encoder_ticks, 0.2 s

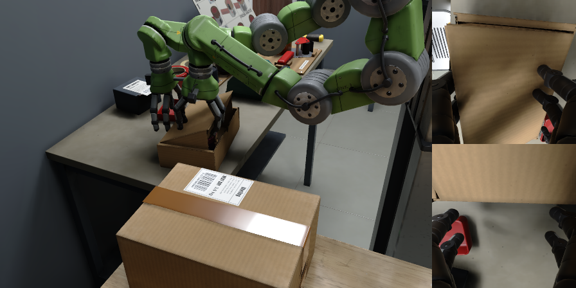R joints -16 31 23 47 134 130 61, 597 -47 66, -5 0 -100, 3 100 0, 116, tips 19 -66 147, 18 66 146, -18 66 147, -18 -66 147. L joints -21 -15 62 67 123 142 -37, 473 54 104, 8 -1 -100, 100 -3 8, 75, tips 18 50 147, 18 -40 149, -18 -42 148, -18 49 147. Torso joints 785. Base. Camera 195 967 665, 21 -81 -55, -97 -22 -5
1868,2400,2306,2584,3572,3528,2741,116,19,-66,147,18,66,146,-18,66,147,-18,-66,147,1811,1878,2757,2812,3449,3666,1623,75,18,50,147,18,-40,149,-18,-42,148,-18,49,147,785,0,0,2048

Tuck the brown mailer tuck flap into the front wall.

1869,2402,2305,2582,3572,3528,2741,116,19,-66,147,18,66,146,-18,66,146,-18,-66,146,1814,1891,2756,2779,3443,3685,1611,110,18,63,146,18,-65,146,-18,-65,146,-18,63,146,784,0,0,2048
